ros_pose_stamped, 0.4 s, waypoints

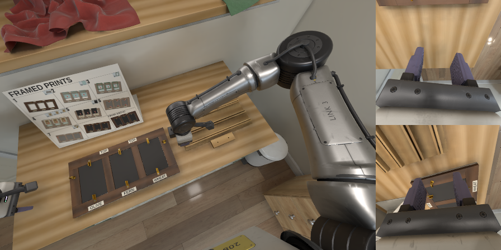R 408 -68 963, 0 0 -100, -100 8 0, 50. L 378 513 961, 0 0 -100, -99 15 0, 50. Base. Head -20 66. Camera 216 -20 1521, 38 -14 -91, -34 -94 0
right_pose: {position: {x: 0.4082, y: -0.0675, z: 0.9633}, orientation: {x: 0.680, y: -0.733, z: 0.000, w: 0.001}}
right_gripper: {position: 0.0501}
left_pose: {position: {x: 0.3777, y: 0.5127, z: 0.9609}, orientation: {x: 0.650, y: -0.760, z: -0.002, w: 0.000}}
left_gripper: {position: 0.0504}
base: {forward: 0.0000, left: 0.0000, turn_left: 0.000}
head: {pan: -0.348, tilt: 1.151}

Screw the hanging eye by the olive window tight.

finished: true
